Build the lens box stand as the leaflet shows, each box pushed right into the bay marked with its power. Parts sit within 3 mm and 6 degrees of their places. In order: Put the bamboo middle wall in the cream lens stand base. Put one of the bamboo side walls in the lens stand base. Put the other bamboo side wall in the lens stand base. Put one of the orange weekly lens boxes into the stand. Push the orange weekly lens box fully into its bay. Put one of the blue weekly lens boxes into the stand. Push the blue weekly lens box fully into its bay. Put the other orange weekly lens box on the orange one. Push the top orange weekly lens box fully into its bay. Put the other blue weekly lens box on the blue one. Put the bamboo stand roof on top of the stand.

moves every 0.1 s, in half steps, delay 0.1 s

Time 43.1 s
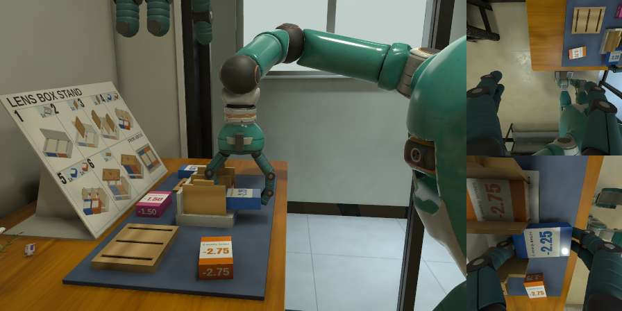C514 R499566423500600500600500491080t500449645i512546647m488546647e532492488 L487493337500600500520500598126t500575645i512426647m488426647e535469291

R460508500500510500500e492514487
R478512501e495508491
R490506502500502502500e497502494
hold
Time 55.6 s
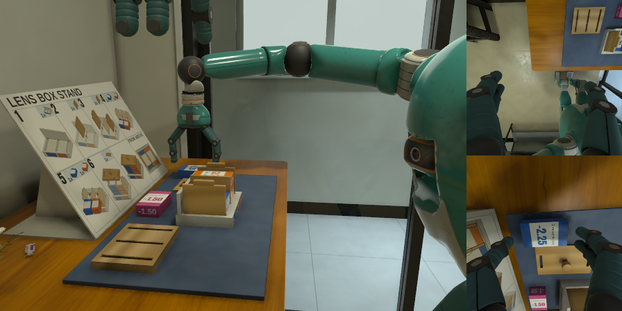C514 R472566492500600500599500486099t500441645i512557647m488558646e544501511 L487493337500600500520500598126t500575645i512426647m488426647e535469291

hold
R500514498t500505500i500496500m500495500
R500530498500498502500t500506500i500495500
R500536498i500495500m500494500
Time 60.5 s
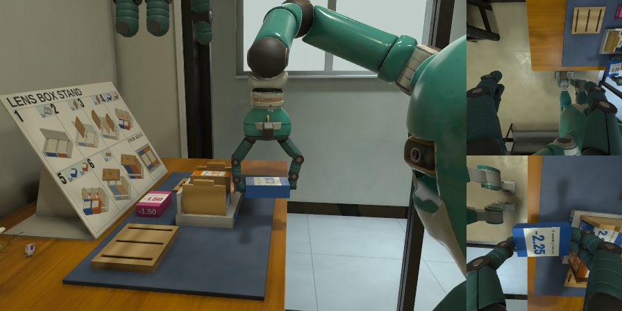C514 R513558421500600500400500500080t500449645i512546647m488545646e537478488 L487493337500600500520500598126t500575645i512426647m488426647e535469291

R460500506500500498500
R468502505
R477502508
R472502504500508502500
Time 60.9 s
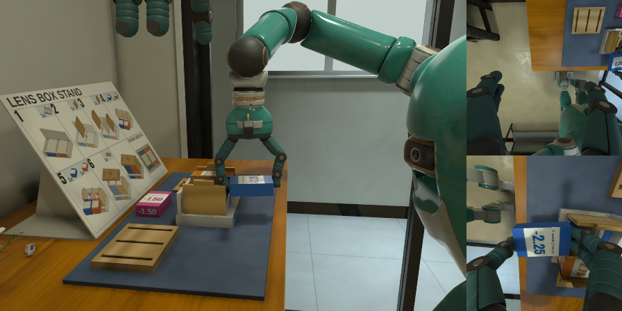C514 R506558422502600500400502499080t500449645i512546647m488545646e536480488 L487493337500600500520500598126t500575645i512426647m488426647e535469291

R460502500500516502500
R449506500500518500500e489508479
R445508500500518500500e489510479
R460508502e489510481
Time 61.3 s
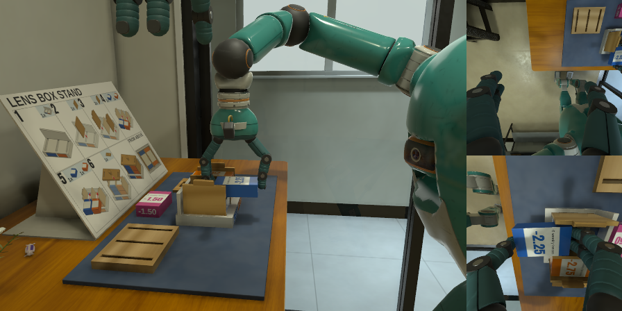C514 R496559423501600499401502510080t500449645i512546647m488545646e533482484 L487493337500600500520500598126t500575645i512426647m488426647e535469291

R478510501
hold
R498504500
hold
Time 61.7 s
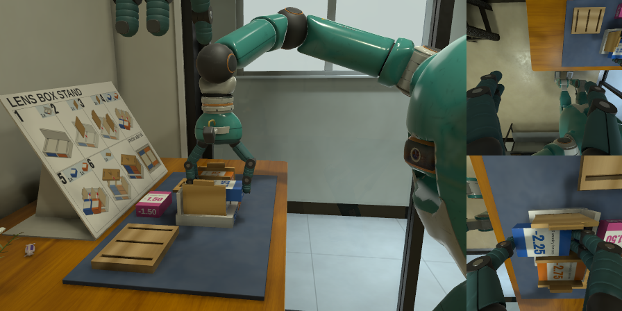C514 R492561423501600499401501513080t500449645i512546647m488545646e532483483 L487493337500600500520500598126t500575645i512426647m488426647e535469291

hold
R500498500500502502500t500507501i500495500m500494500
R500496500501502506500t500502500i500498500m500498500
R502492500502502516500t500499500i500501500m500501500
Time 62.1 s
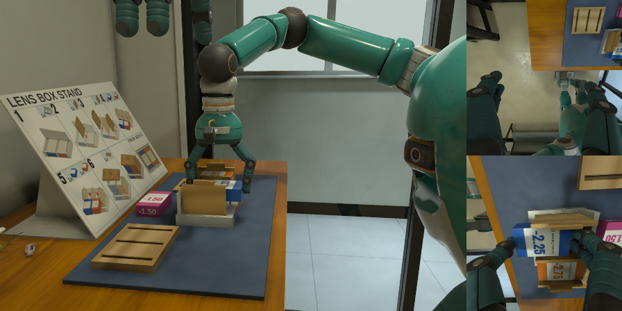C514 R492560423499600500401499514080t500448645i512546647m488545647e533483483 L487493337500600500520500598126t500575645i512426647m488426647e535469291

R504486499504502528500t500498500i500502500m500502500
R504484497505502534500t500497500i500504500m500504500
R500486498505500532500t500496500i500505500m500504500
R484490502503500522500t500494500i500508500m500509500
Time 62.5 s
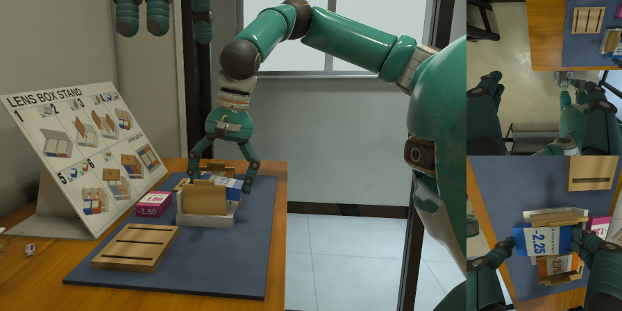C514 R492558423477597503404477514087t500445645i512549647m488549647e536476485 L487493337500600500520500598126t500575645i512426647m488426647e535469291

R470496505t500497500
R466500505500500502500t500499500e496500490
R472500504t500501500m500502500e496500490
R482500503t500501500e497502494
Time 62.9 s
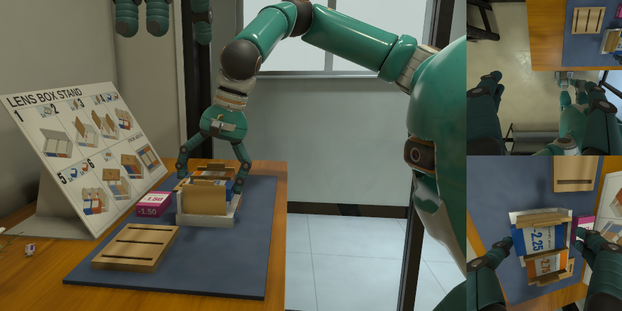C514 R486557424473596504405473514096t500442645i512555647m488556647e536476484 L487493337500600500520500598126t500575645i512426647m488426647e535469291

R492502501e498504498
Re498504498
hold
R508498499
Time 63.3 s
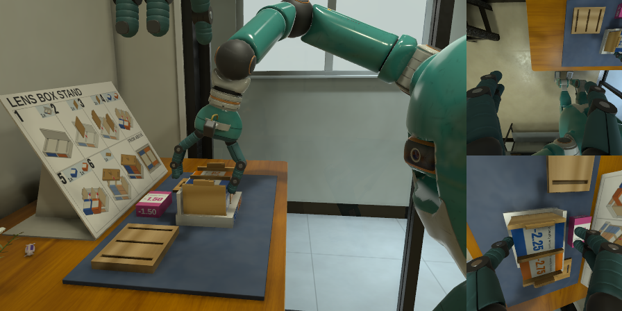C514 R484557424473596504405473514096t500442645i512555647m488556647e535477483 L487493337500600500520500598126t500575645i512426647m488426647e535469291

R512496498
R510496498
hold
hold
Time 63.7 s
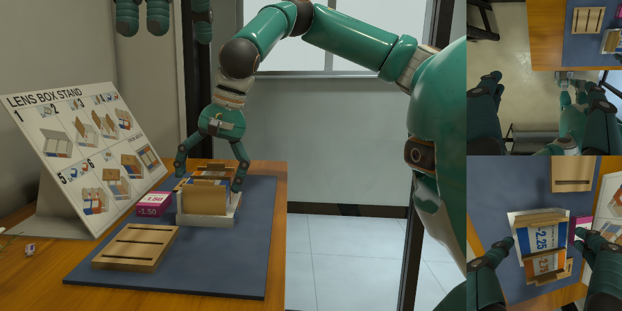C514 R486557424473596504405473514096t500443645i512555647m488556647e536476484 L487493337500600500520500598126t500575645i512426647m488426647e535469291

hold
R504482499t500509500i500492500m500492500
R509464503t500513500i500488500m500488500
R503460522499500496500i500488500m500488500
R495466547501500492500t500507500i500488500m500488500
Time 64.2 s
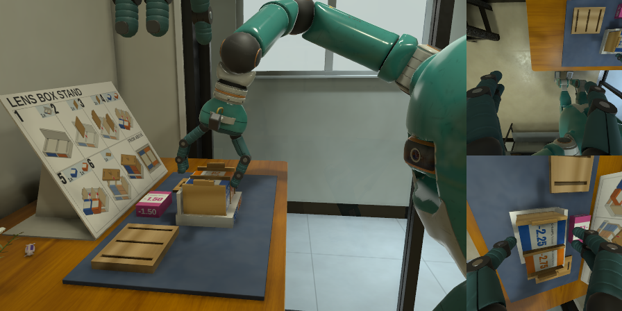C514 R487552424473596504405473514079t500451645i512548647m488548647e538474486 L487493337500600500520500598126t500575645i512426647m488426647e535469291

R486480579500500486500t500504500i500488500m500488500
R483494602497500482500t500504500i500488500m500488500e524514561
R483502614497502480500t500506500i500488500m500488500e526518561
R483508614497502482500t500510500i500488500m500488500e520522552
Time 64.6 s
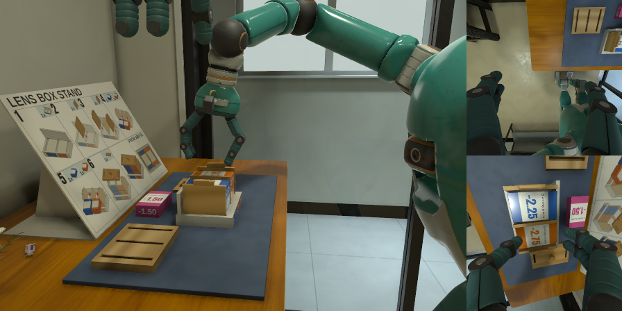C514 R485548442484599502402484515060t500457645i512534647m488535647e543476498 L487493337500600500520500598126t500575645i512426647m488426647e535469291

R483522610497500482500t500512500i500495500m500495500e513530543
R484536604499500482500t500512500i500495500m500495500
R488554579500500486500t500501500i500498500m500498500
R492562552499500492500t500502499i500494499m500494499
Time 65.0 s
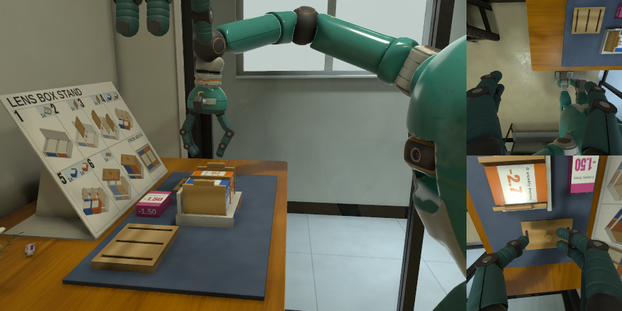C514 R482554465497600501401497515040t500470645i512526647m488527647e545483506 L487493337500600500520500598126t500575645i512426647m488426647e535469291

R496556527499500496500t500503500i500498500m500498500
R498540510
R500522500
Rt500500501m500499500
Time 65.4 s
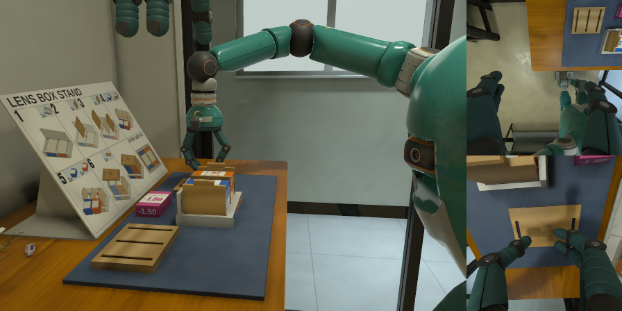C514 R481564470500600500401500515034t500472645i512523647m488524647e544489507 L487493337500600500520500598126t500575645i512426647m488426647e535469291

R500500500t500503499i500497499m500497499
Rt500502500i500501500m500500499
R500502500t500504500i500496500m500496500
R500516498t500504500i500496500
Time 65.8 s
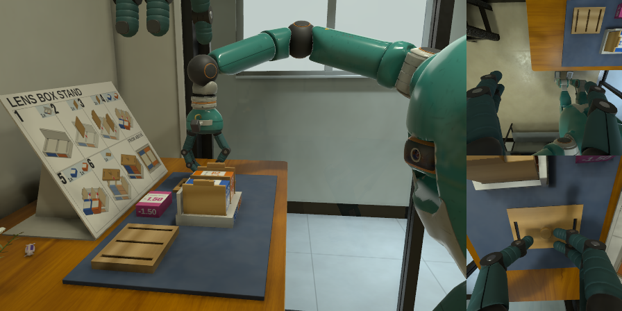C514 R481565470500600500401500515031t500475645i512523646m488522646e544489507 L487493337500600500520500598126t500575645i512426647m488426647e535469291

R499530496t500504500e493508495
R499536496t500505500i500495500m500496500e493510495
R500530498t500504500i500495500m500495500e495508497
R502518502t500504500e496508499
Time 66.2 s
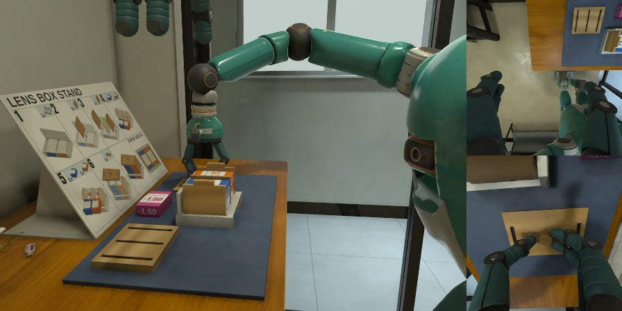C514 R481572469500600500401500515021t500480645i512517646m488518646e542491506 L487493337500600500520500598126t500575645i512426647m488426647e535469291

Rt500505500i500495500m500501500
R500500500i500495500m500502500
Rt500504500i500498500
Rt500505498i500496498m500495499
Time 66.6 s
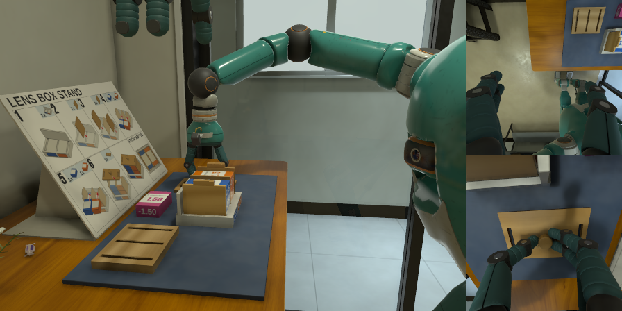C514 R481572469500600500401500515016t500483646i512514647m488518647e542491506 L487493337500600500520500598126t500575645i512426647m488426647e535469291

Rt500514494i500489495m500486496
Rt500523488i500481491m500479492
hold
Rt500519491i500484494m500484494
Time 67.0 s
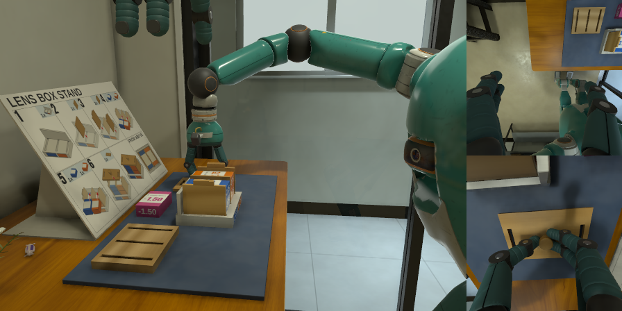C514 R481572469500600500401500515009t500486644i512511645m488515646e542491506 L487493337500600500520500598126t500575645i512426647m488426647e535469291

Ri500485494
R500496500
R500476500
R500448498500498500500
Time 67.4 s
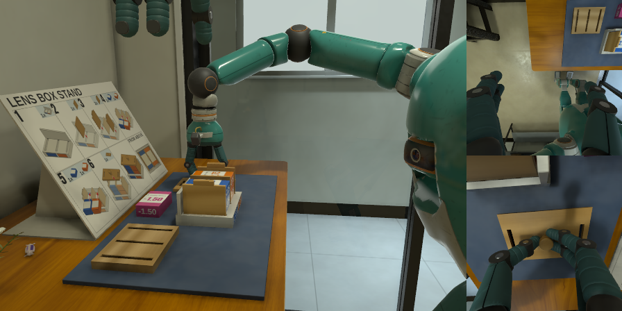C514 R481570469500600500401500515009t500486644i512511646m488515646e542490506 L487493337500600500520500598126t500575645i512426647m488426647e535469291

R502418488500484500500
R504400471500466500500t500520490i500485493m500482493
R508408450500442500500t500523488i500482491m500480491e501460480
R510430436500424500500t500525486i500480490m500478490e491468471
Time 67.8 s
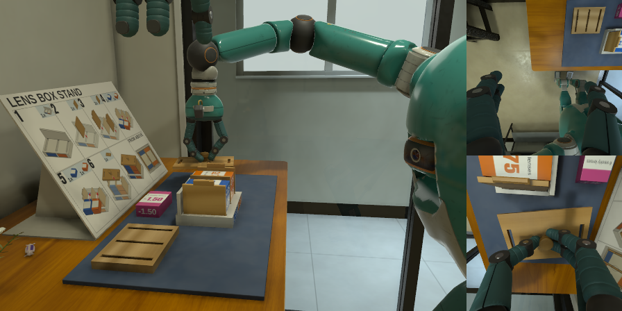C514 R482552463499600500400499491009t500486644i512511646m488515646e544483505 L487493337500600500520500598126t500575645i512426647m488426647e535469291

R511454427500416500500t500527485i500479489m500477489e485482468
R509472428500414500500i500479490e478494465
R511484427500412500500e479500467
R511490425500412500500e478502465
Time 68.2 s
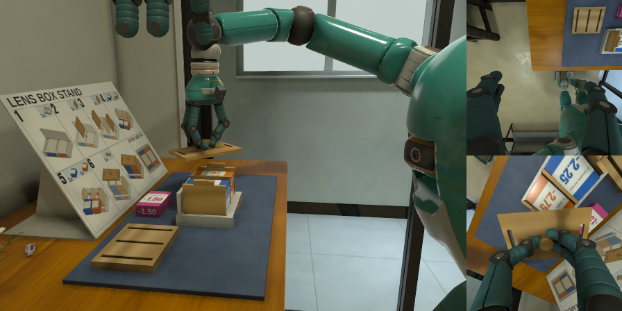C514 R484544448499600500425500433008t500487644i512510645m488515646e540480498 L487493337500600500520500598126t500575645i512426647m488426647e535469291

R511496425500412500500e476506461
R509500430500416500500e478508463
R508506446500434500500
R506512463500454500500
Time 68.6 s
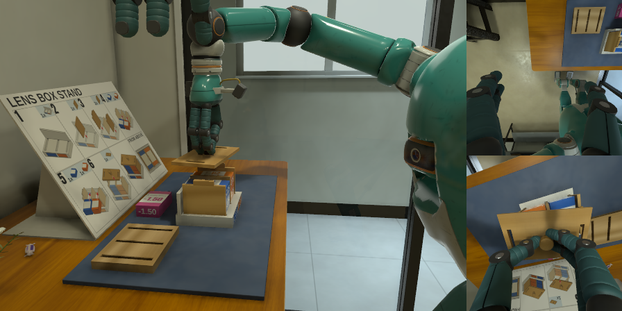C514 R486544434499600500475500403008t500487644i512510646m488515646e536482490 L487493337500600500520500598126t500575645i512426647m488426647e535470291

R503514481500476500500
R501510494
R500506500
hold
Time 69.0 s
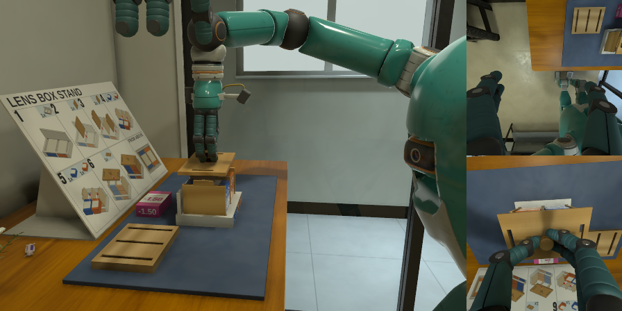C514 R487547431499600500486500401008t500487644i512510646m488515646e535483489 L487493337500600500520500598126t500575645i512426647m488426647e535470291

hold
hold
R503504504500502502500
R505510507499504504500
R505510505
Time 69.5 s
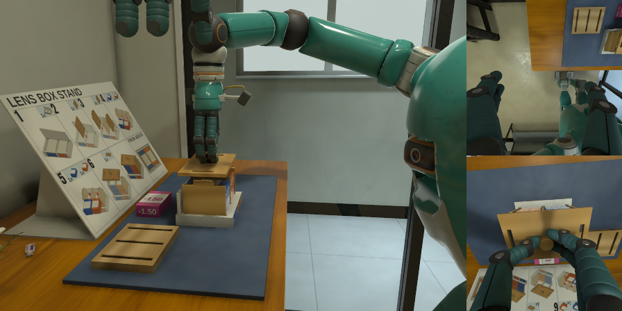C514 R487548432498600500484499401008t500487644i512510646m488515646e535484490 L487493337500600500520500598126t500575645i512426647m488426647e535470291

R502508502
R500506500
R500506500
R500506500
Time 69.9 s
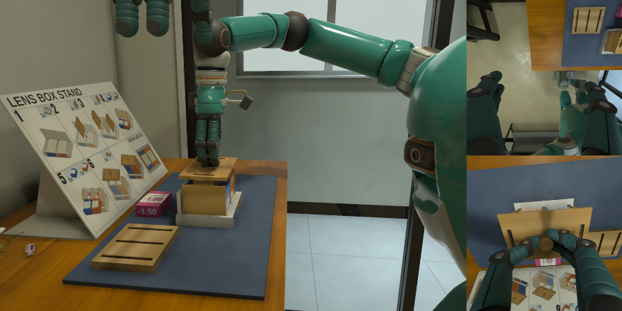C514 R487549432498600499484499401008t500487644i512510646m488515646e535485491 L487493337500600500520500598126t500575645i512426647m488426647e535470291

R500510500m500476489
R500510500
R500510500
R500510500
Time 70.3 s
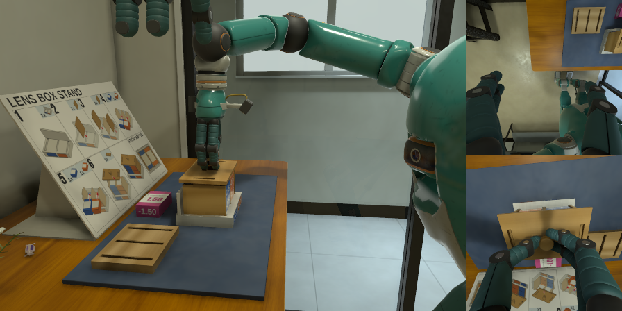C514 R487551432498600499484499401008t500487644i512510646m488515646e535486491 L487493337500600500520500598126t500575645i512426647m488426647e535470291

R500508500
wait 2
Rt500514494i500489496m500487495
R500500500t500500499i500499500m500499500
R500498500t500498500i500501500m500501500
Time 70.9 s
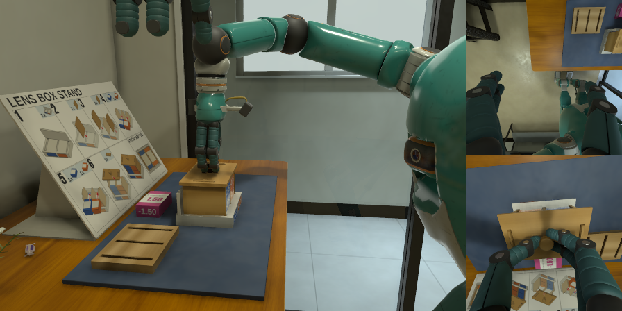C514 R487552432498600499484499401009t500486644i512510646m488515646e535486491 L487493337500600500520500598126t500575645i512426647m488426647e535470291

R500494500t500498500i500503500m500503500
R500482500t500498500i500504500m500504500
R502468500t500492500i500512500m500509500e506482499
R515462506t500485501i500518500m500514500e511476506
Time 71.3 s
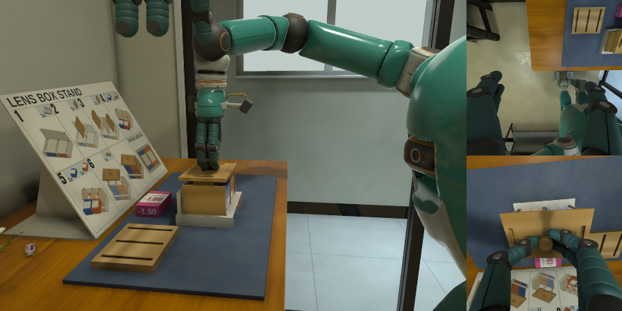C514 R488549432498600499484499401018t500482644i512515646m488519646e535484491 L487493337500600500520500598126t500575645i512426647m488426647e535469291

R530458514t500488501i500514500m500510500e519474519
R550448521500500498500t500493500i500508500m500505500e531468534
R563438525t500499500e538462537
R563438527502500498500
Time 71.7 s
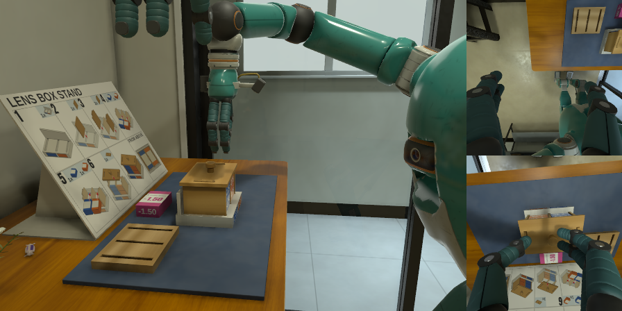C514 R497538436498600499484499401041t500471645i512528646m488529646e542477498 L487493337500600500520500598126t500575645i512426647m488426647e535469291

R556446522501500496500
R541460516
R526474510
R513486506
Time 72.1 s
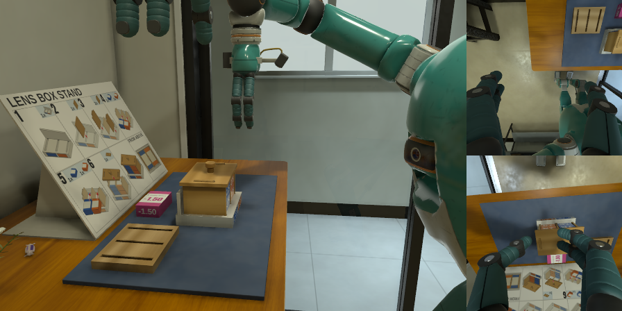C514 R506529440500600500484500401040t500471645i512528646m488529646e548473503 L487493337500600500520500598126t500575645i512426647m488426647e535469291

hold
R500500500
hold
hold
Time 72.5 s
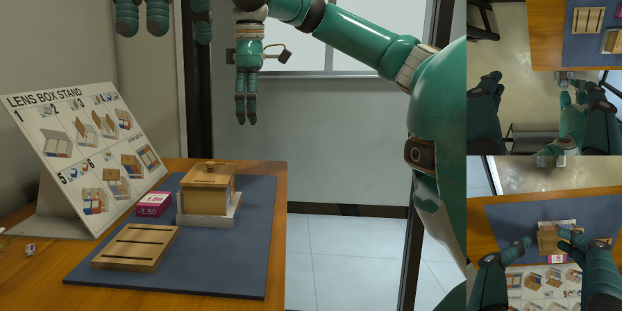C514 R507528440500600500484500401040t500471645i512528646m488529646e548473503 L487493337500600500520500598126t500575645i512426647m488426647e535469291

hold
hold
hold
hold
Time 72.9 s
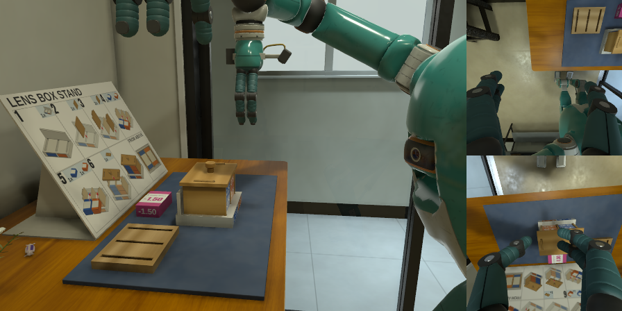C514 R507528440500600500484500401040t500471645i512528646m488529646e548473503 L487493337500600500520500598126t500575645i512426647m488426647e535469291

hold
hold
hold
hold
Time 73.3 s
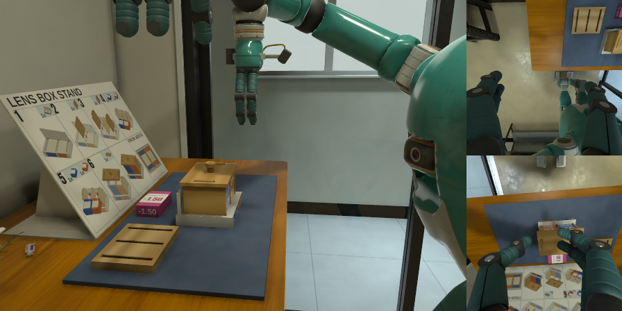C514 R507528440500600500484500401040t500471645i512528646m488529646e548473503 L487493337500600500520500598126t500575645i512426647m488426647e535469291

done
